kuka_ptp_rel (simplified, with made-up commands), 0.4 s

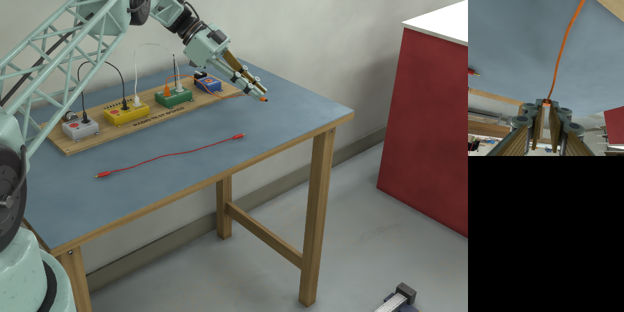R joints -41 81 37 -52 85 -57, 968 470 77, 36 -73 -58, 91 42 3, 13. Torso joints 222. Camera -51 -632 783, 55 65 -53, 77 -64 0

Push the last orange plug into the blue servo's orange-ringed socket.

PTP_REL {A1 1.25, A2 -7.49, A3 0.02, A4 13.17, A5 -2.63, A6 -1.81}
GRIP(0.0)
